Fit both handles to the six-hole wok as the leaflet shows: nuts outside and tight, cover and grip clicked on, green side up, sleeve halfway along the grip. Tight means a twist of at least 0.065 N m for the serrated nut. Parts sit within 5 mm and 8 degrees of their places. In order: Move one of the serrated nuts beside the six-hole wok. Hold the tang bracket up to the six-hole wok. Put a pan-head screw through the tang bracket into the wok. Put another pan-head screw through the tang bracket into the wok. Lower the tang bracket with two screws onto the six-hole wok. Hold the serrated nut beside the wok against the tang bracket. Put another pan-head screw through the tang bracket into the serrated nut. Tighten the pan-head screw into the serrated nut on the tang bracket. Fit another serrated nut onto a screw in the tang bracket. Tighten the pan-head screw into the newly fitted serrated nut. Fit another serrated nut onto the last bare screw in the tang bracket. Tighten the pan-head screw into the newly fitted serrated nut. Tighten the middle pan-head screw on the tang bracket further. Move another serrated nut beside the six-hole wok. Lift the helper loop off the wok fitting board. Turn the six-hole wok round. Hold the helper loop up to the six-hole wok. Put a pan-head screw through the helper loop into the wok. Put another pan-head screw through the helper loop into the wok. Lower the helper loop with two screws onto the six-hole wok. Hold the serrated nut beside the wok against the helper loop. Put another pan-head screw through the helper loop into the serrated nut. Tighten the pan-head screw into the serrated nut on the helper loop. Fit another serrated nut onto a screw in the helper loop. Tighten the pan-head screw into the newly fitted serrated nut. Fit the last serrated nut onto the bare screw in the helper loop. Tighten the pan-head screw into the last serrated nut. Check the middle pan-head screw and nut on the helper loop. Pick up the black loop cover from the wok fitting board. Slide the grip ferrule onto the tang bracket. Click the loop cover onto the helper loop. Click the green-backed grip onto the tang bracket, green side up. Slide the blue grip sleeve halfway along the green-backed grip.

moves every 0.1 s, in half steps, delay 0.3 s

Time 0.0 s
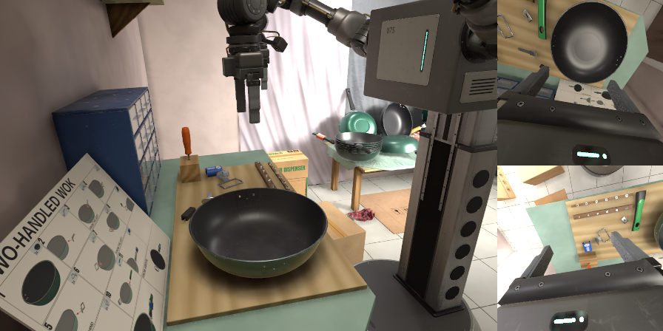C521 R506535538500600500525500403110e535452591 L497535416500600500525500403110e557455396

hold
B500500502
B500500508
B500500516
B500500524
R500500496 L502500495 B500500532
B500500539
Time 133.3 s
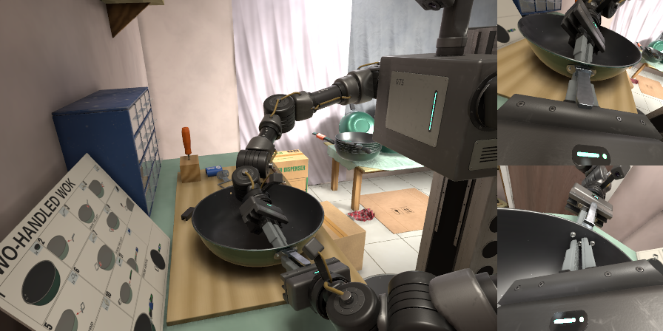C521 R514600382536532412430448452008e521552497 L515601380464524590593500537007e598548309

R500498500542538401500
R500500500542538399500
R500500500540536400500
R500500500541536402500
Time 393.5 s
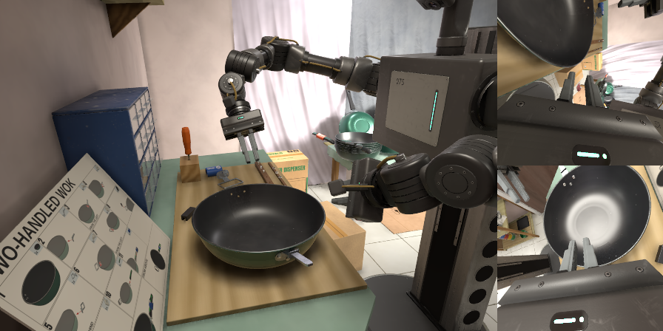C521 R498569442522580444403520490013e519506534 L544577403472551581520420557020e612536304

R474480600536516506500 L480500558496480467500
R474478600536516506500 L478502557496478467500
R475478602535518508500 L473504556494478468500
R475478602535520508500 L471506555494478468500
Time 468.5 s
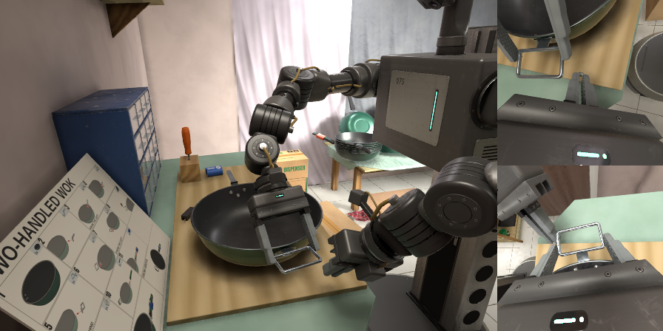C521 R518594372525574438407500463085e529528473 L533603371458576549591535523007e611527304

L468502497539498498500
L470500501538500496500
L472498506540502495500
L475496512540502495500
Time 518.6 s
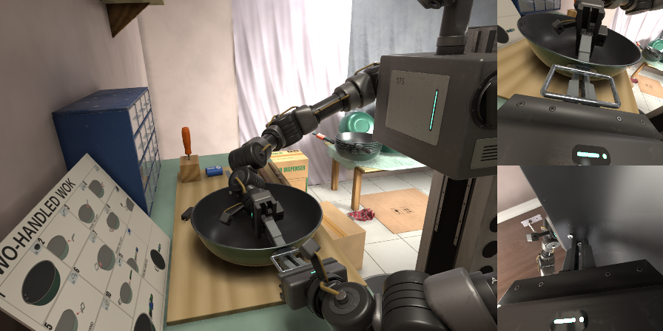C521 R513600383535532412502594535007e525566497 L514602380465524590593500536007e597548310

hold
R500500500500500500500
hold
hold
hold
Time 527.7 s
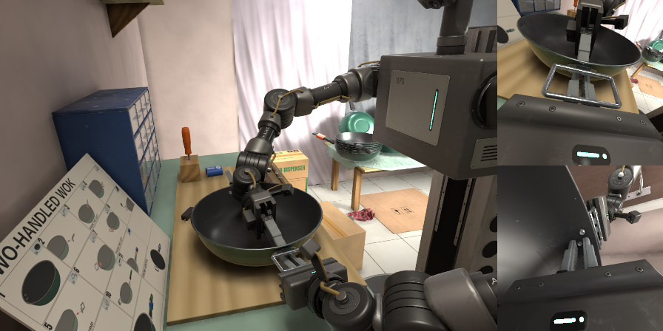C521 R513600383535531412502406467012e520547495 L514602381465524590593500536007e597548310

hold
R502502499500500500500
hold
R502500499502500499500
R502500499513510472500
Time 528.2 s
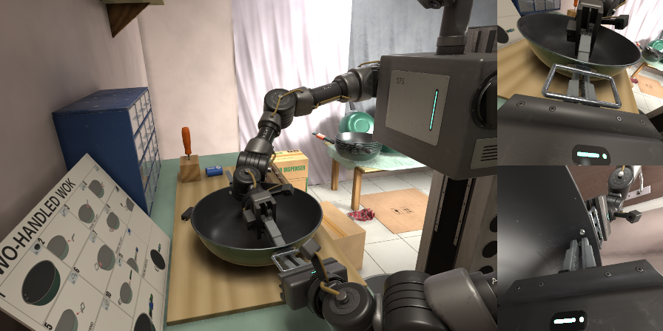C521 R513600383535532412502406467008e520547495 L514602380465524590593500536007e597548310

R501500497527524435500
R500500500537534408500
R500500500539536398500
R502500499541536397500
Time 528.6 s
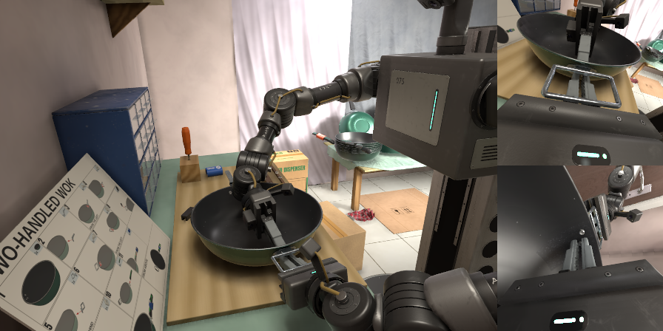C521 R513600383535532412500406466008e520547495 L514602380465524590593500536007e597548310

R502500499542536399500
R500500500542538399500
R499500498542538399500
R499500498540536400500
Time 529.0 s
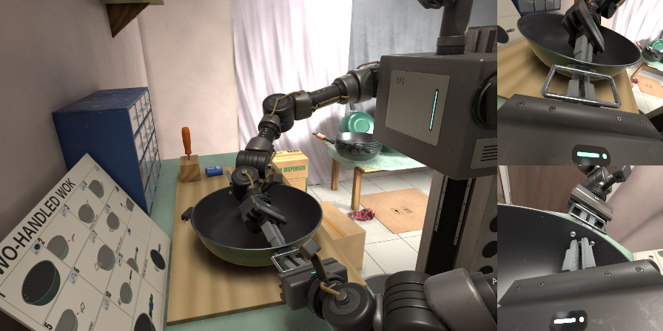C521 R513600383535532412432444453008e520551498 L514602380465524590593500536007e597548310

R499500498540536400500
R499500498542538399500
R499500498542538399500
R499500498541536402500
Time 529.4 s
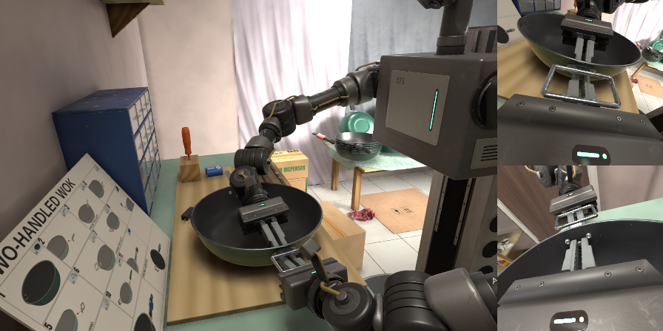C521 R513600383535532412406516469008e521556499 L514602380465524590593500537007e597548310

R499500498541536402500
R499500498542538399500
R499500498542538401500
R499502498529526429500
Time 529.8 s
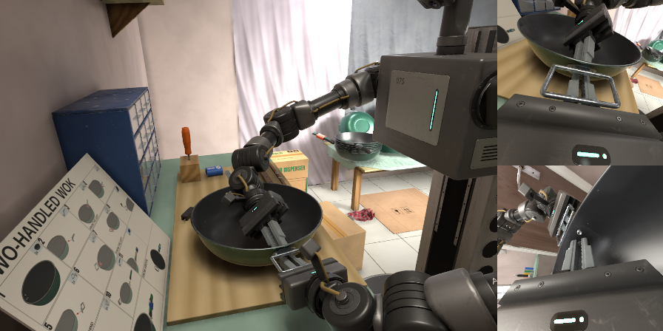C521 R513600383535532412438578503008e523561499 L514602380465524590593500537007e597548310

R499502498513512465500
hold
hold
R499502498501500502510
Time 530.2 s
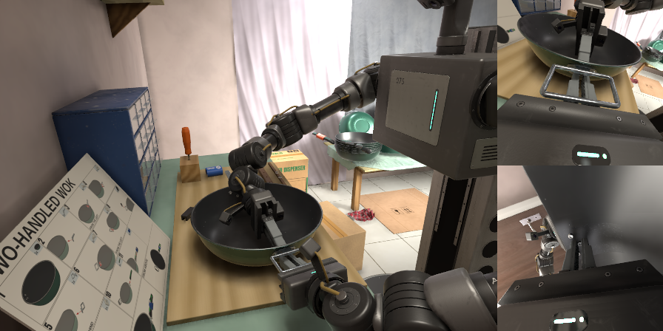C521 R513600383535532412501594534008e525565497 L514602380464524590593500537007e597548310

R499502498501500502505
hold
hold
R500504500
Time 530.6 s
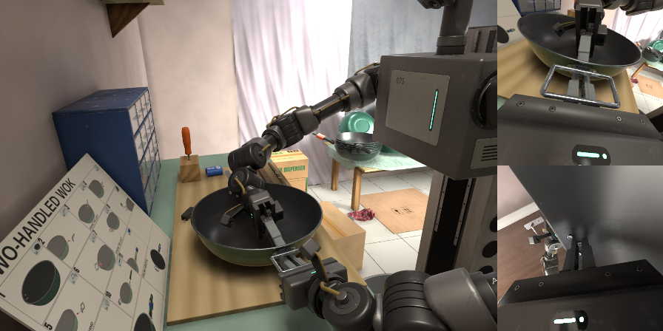C521 R513600383535531412505593535008e525566497 L514602380464524590593500537007e597548310

hold
R500500500
R499498503
R498498505495496513500
R498498505480484547500
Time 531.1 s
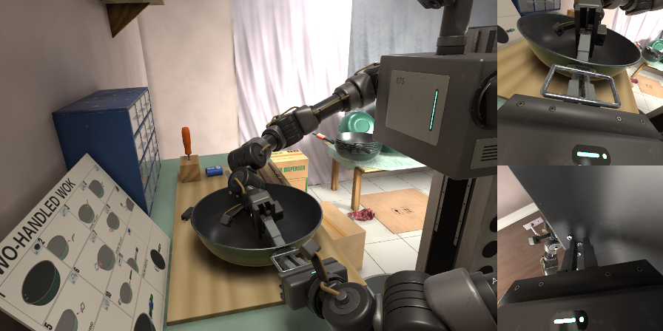C521 R513600383535532412505593536013e525566497 L514602380465524590593500536007e597548310

R497498503466472580500
R498498501460466595500
R500500500460464600500
R501500502458464601500
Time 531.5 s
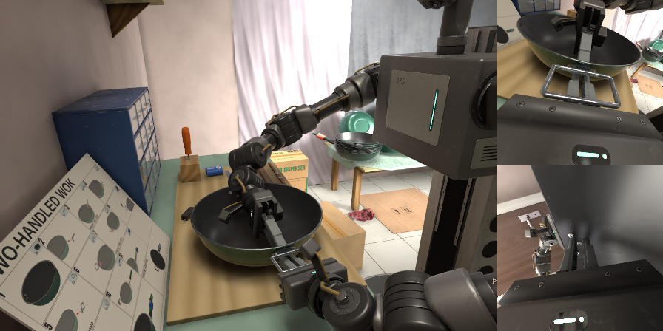C521 R513600384535532412482595527013e524565498 L514602380465524590593500536007e597548310

R501500502458464599500
R501500502459464598500
R500498500460464600500
R500500500458464601500
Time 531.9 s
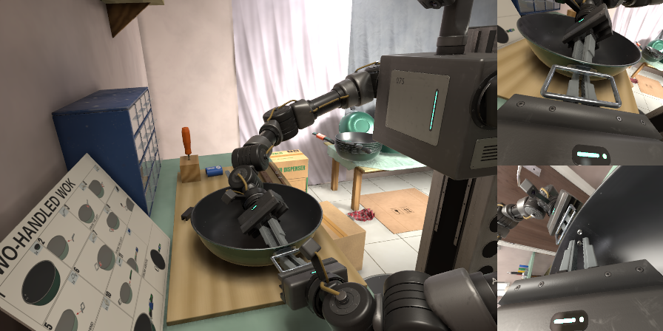C521 R513600384534532412422561492013e522560500 L514602380465524590593500536007e597548310

R500500500458464599500
R500500500458464599500
R500500500460464600500
R500500500460464600500
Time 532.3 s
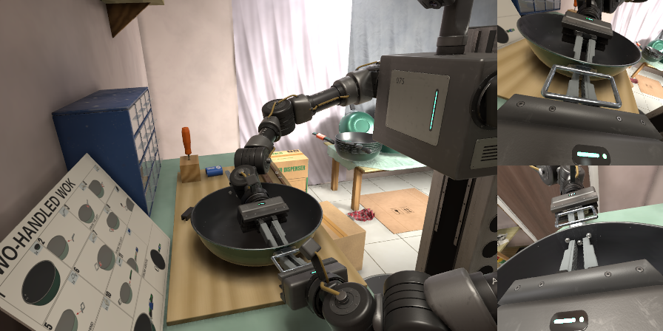C521 R513600384534532412408491461013e521555500 L514602380465524590593500536007e597548310

R501500502459464598500
R501498502458464599500
R502500499463468587500
R502500495478480552500
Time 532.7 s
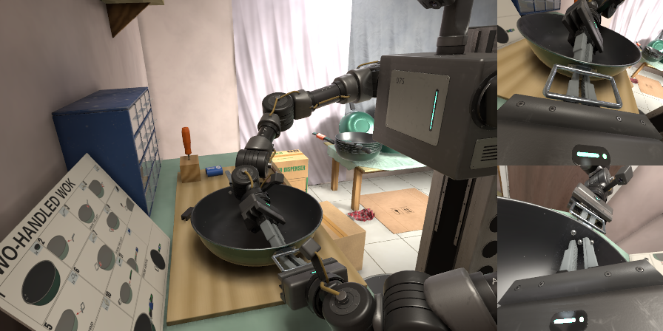C521 R513600384535532412451426454013e520550498 L514602380465524590593500536007e597548310

R504502494493492519500
R501502497
hold
hold
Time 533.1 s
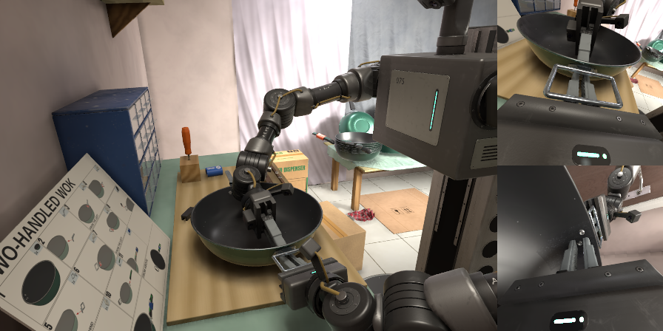C521 R513600383535531412502406467013e520547495 L514602380465524590593500536007e597548310

R500502500500502500488
hold
hold
hold
R501500497501500497500
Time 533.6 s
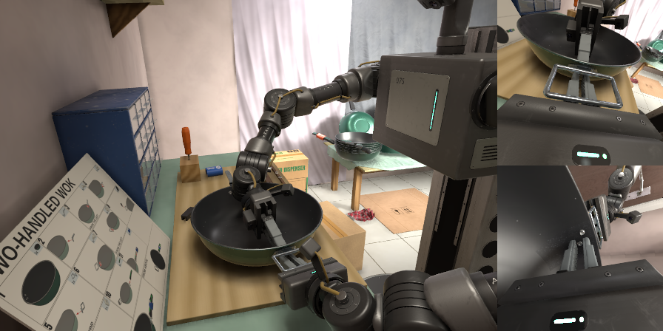C521 R513600383535532412502406467012e520547495 L514602380465524590593500536007e597548310

R501500497513510470500
R501500497526524433500
R500500500537534408500
R500500500542536399500
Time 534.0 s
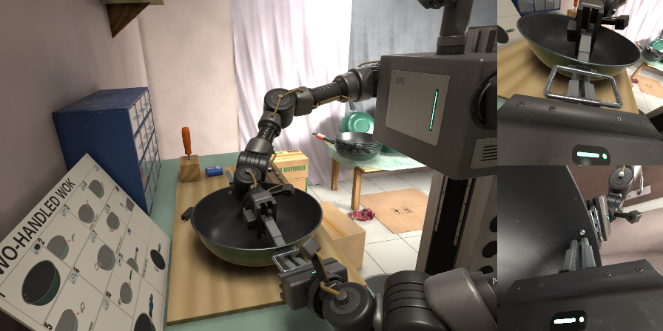C521 R513600383535532412502406467008e520547495 L514602380465524590593500536007e597548310

R500500500542536399500
R501500497540536400500
R500500500540538400500
R500500500541536402500
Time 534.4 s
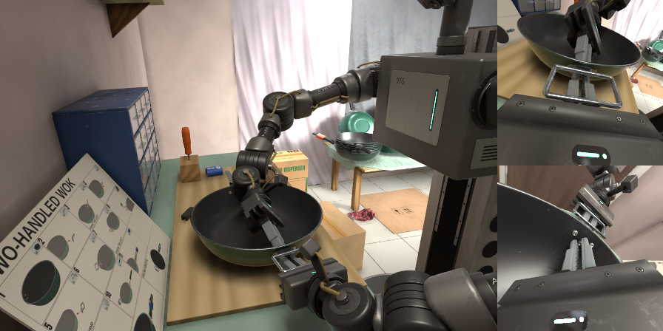C521 R513600383535532412446430453008e520550497 L514602380465524590593500536007e597548310

R499500498541536402500
R499500498542536399500
R499500498542538399500
R499500498541538402500
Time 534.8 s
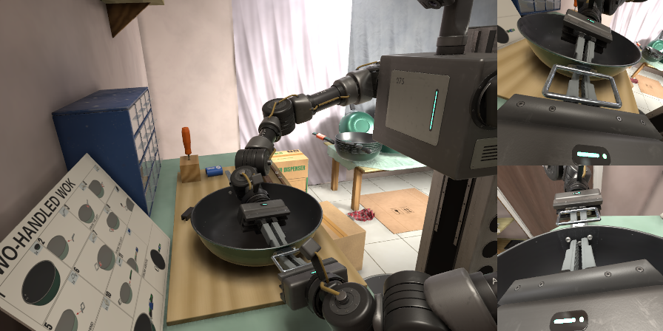C521 R513600383535532412407497462008e521555499 L514602380465524590593500536007e597548310

R499500498541538402500
R499500498540536400500 L501500502
R499500498540536400500
R499500498541536402500
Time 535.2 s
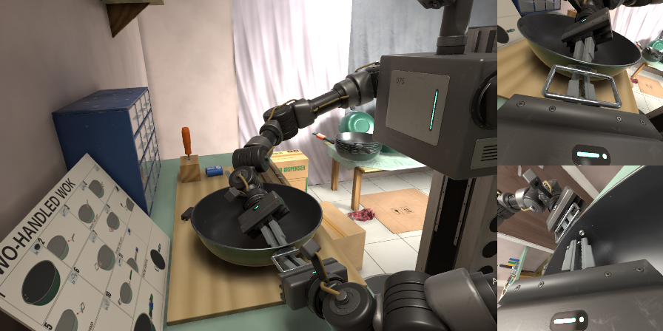C521 R513600383535532412425566495008e522560499 L514602380465524590593500536007e597548310

R499502498531526428500
R499502498515514466500
hold
hold
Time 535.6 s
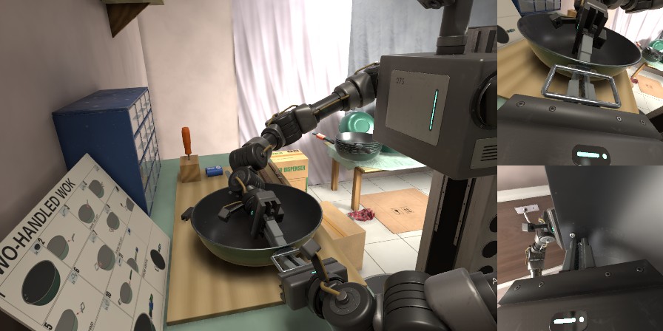C521 R513600383535531412489595529008e525565497 L514602380464524590593500537007e597548310

R500502500498500501510
R500502500499500503505
R500502500501500502500
R498500501
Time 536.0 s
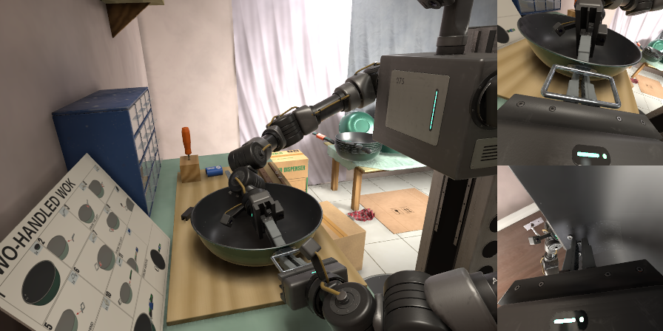C521 R513600383535532412505593536008e525566497 L514602380464524590593500537007e597548310

R497498503499498503500
R496498506487490530500
R497498503473476565500
R499498503462468590500
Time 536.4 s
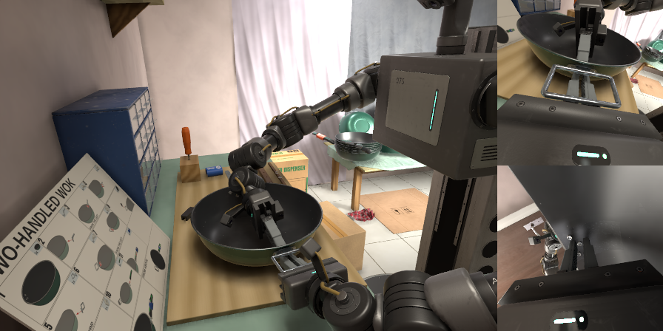C521 R513600383535532412505593536013e525566497 L514602380465524590593500536007e597548310

R500498500459464598500
R501500502458464601500
R500500500458464601500
R500500500458464601500
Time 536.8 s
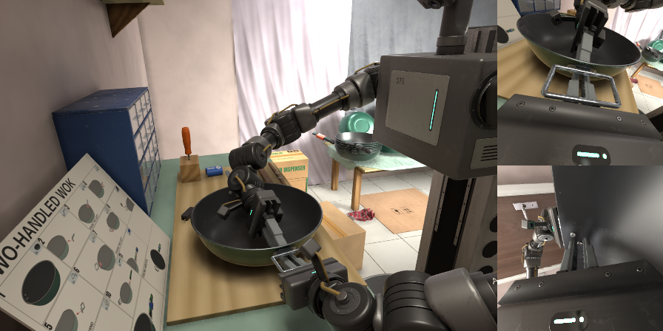C521 R513600384535532412465592519013e524563499 L514602380465524590593500536007e597548310

R500498500459464598500
R501500502458464599500
R501500502458464599500
R500500500459464598500
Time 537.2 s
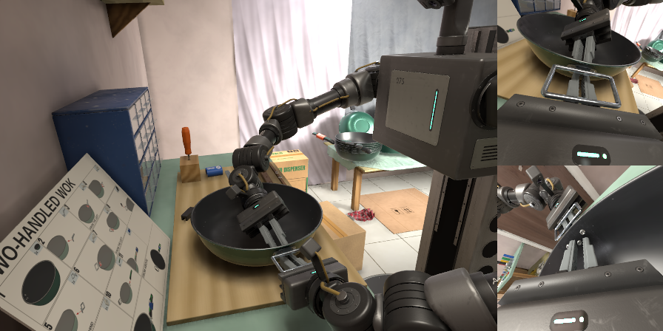C521 R513600384535532412413546482013e522558500 L514602380465524590593500536007e597548310

R500498500459464598500
R500500500459464598500
R500500500458464601500
R500500500458464601500
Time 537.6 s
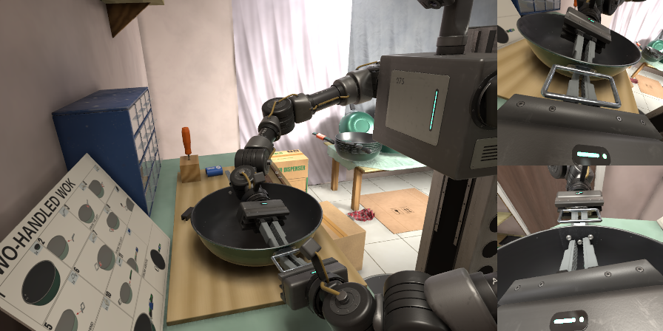C521 R513600384535531412411481458013e520553499 L514602380465524590593500536007e597548310

R500500500459464598500
R501500497471474571500
R502502495486488533500
R502502495
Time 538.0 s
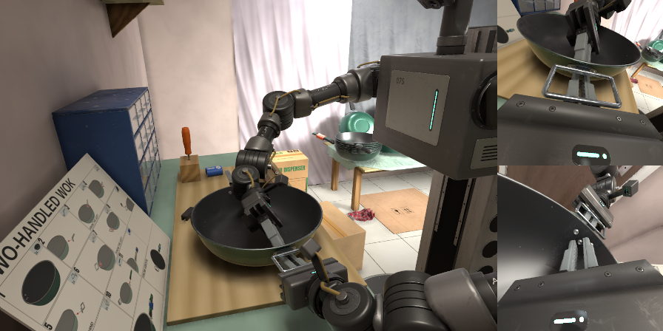C521 R513599384535532412469415457013e520548497 L514602380465524590593500536007e597548310

hold
R502500499
R502500499500500500487
hold
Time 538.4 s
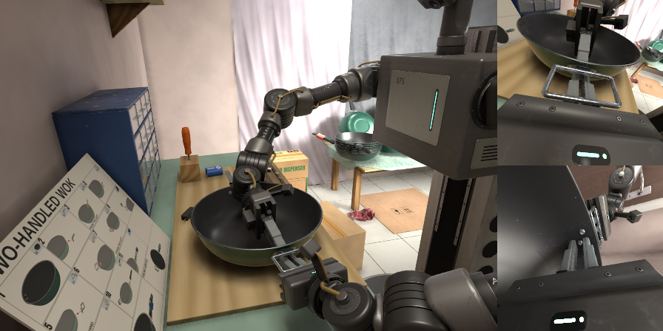C521 R513600383535532412502406467013e520547495 L514602380465524590593500536007e597548310

hold
hold
R502500499499500498500
R502500499511510471500
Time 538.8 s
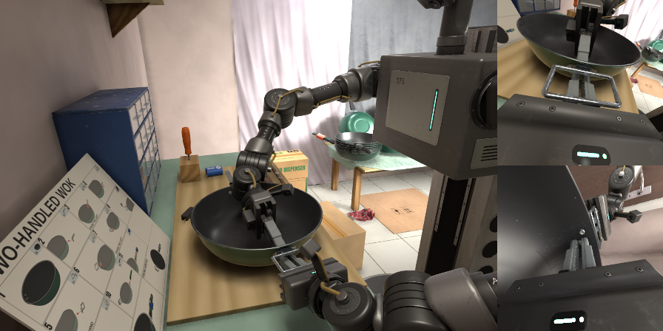C521 R513600383535532412502406467007e520547495 L514602380465524590593500536007e597548310

R502500499527524435500
R502500499537534408500
R502500499540536400500
R502500499542536399500
R501500497542536399500
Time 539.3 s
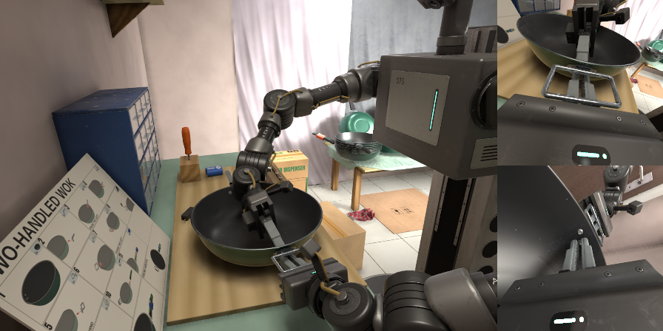C521 R513600383535532412488408462007e520548496 L514602380465524590593500536007e597548310

R501498497540536400500
R501498497541538397500
R499498498540538400500
R499498498542538399500
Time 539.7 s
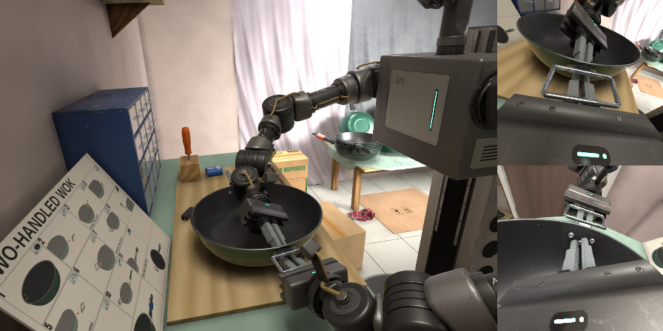C521 R513600383535532412421460454007e520552498 L514602380465524590593500536007e597548310

R499498498540538400500
R499498498541538397500
R499500498542538399500 L501502502
R499500498543538398500
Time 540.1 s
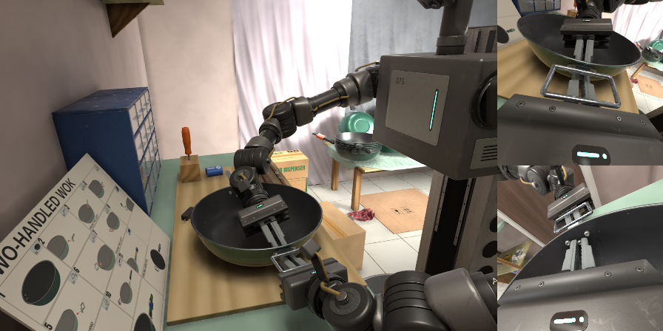C521 R513600383535532412409534476007e522558499 L514602380465524590593500537007e597548310

R499500498542538399500
R497500499542538399500 L500502500
R497500499530526427500
R497502499514512465500
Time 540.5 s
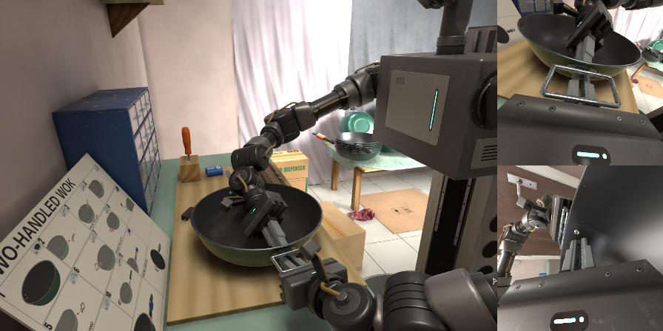C521 R513600383535532412453587513007e523563499 L514602380464524590593500537007e597548310

hold
R497502499502502499500
hold
hold
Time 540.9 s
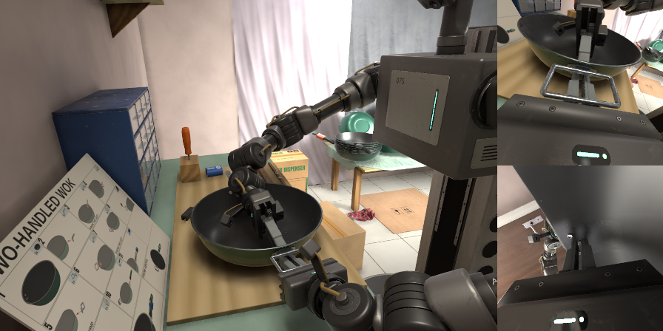C521 R513600383535531412504594535007e525566497 L514602380465524590593500537007e597549310

R497502499500500500510
R497502499501500502505
hold
hold
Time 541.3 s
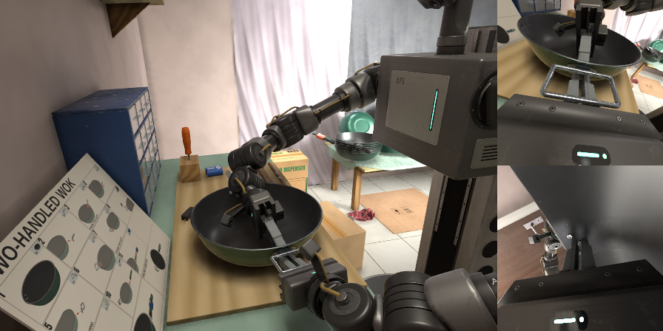C521 R513600383535531412505593535007e525566497 L514602380465524590593500537007e597549310

R500500500
R499498503
R498496505494496511500
R498498505480484547500
R497500503466472580500
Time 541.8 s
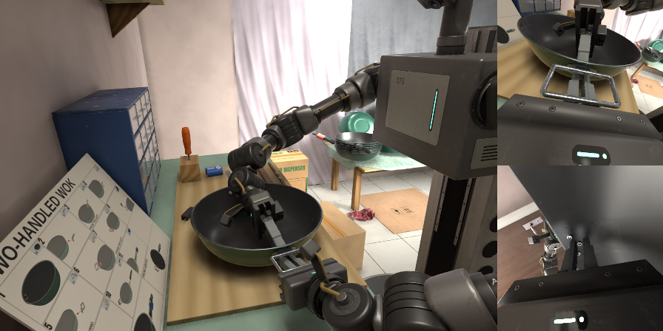C521 R513600383535532412504593536012e525566496 L514602380465524590593500536007e597549310

R499500503460466595500
R498500501459464598500
R500498500460464600500
R500500500458464601500
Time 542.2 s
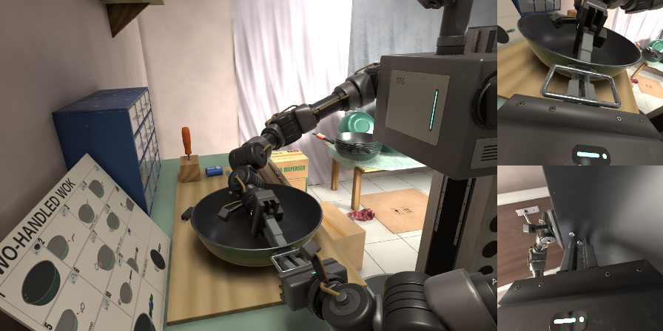C521 R513599384535532412473594523012e524564499 L514602380465524590593500536007e597549310

R501500502458464599500
R500500500458464599500
R500500500459464598500
R500500500459464598500
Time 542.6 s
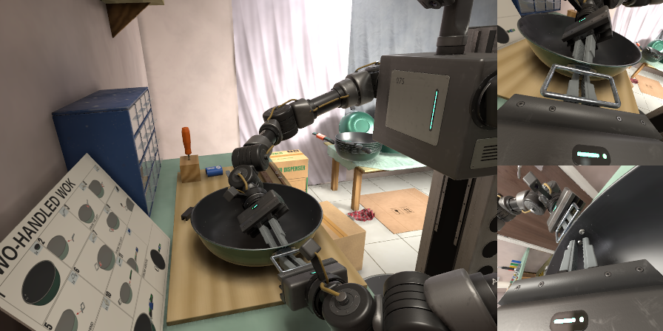C521 R513599384535532412417554487012e522559500 L514602380465524590593500536007e597549310

R500500500458464601500
R500500500458464601500
R500500500458464599500
R500500500459464598500
